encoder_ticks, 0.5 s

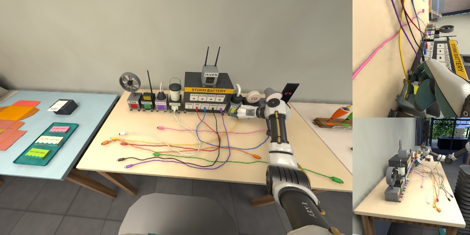R joints 40 28 71 69 -78 -112, 640 -339 39, 68 2 -73, -1 100 1, 1, tips 17 35 107, 18 57 109, 6 46 62, -11 43 55, -22 42 50. Torso joints 333. Base. Camera 96 2 582, 67 6 -74, 8 -100 -1
2500,2368,2856,2828,1160,779,1,17,35,107,18,57,109,6,46,62,-11,43,55,-22,42,50,333,0,0,2048

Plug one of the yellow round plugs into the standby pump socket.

2550,2344,2778,2800,1152,745,0,18,46,101,20,46,102,6,46,62,-10,43,55,-21,42,51,333,0,0,2048
